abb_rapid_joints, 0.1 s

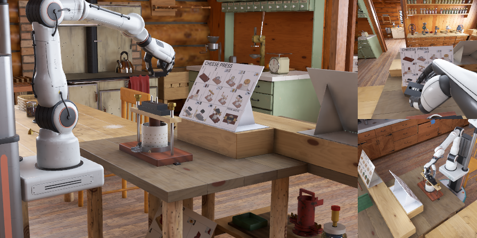R joints -14 -11 113 -11 33 44, 621 182 346, 25 52 -82, 91 -43 1, 25, tips 21 35 176, 21 100 178, 9 64 88, -15 61 79, -31 59 72. Torso joints 453. Base. Camera -691 -1715 567, 59 79 -18, 80 -60 0
MoveAbsJ [-13.8,-11.1,113.5,-11.4,32.8,44.5], vmax, fine, tool0;
g_MoveTo 25.5;
Set_thumb [21.2,35.2,176.3];
Set_index [21.0,99.8,177.5];
Set_middle [9.3,64.3,88.5];
Set_ring [-14.7,61.5,79.5];
Set_little [-31.4,59.4,72.1];
Set_torso [452.6];
Set_base [0.0,0.0,0.0];

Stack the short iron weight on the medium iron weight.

MoveAbsJ [-7.6,-14.0,116.0,6.6,34.9,19.8], vmax, fine, tool0;
g_MoveTo 10.5;
Set_thumb [24.6,67.0,167.2];
Set_index [25.7,69.9,168.7];
Set_middle [9.3,64.3,88.4];
Set_ring [-15.0,61.9,79.1];
Set_little [-30.3,59.4,72.5];
Set_base [0.0,0.1,0.0];
